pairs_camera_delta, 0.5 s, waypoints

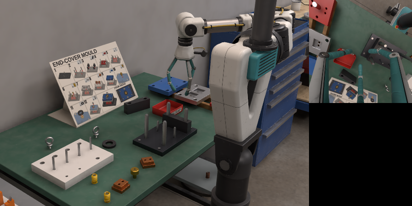R 122 -57 1840, -1 90 43, -66 32 -68, 60, tips 0 -37 199, 32 18 200, -31 18 200. Base. Camera 1735, 3 -91 -42

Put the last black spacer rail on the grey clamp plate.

position x=+4 y=+0 z=+5 rotation rx=+0.0 ry=+0.1 rz=+0.2 grip=-1 thumb thumb_x=+0 thumb_y=+0 thumb_z=+0 index index_x=+0 index_y=+0 index_z=+0 middle middle_x=+1 middle_y=+0 middle_z=-1 | base forward=+0 left=-3 turn_left=+0.0
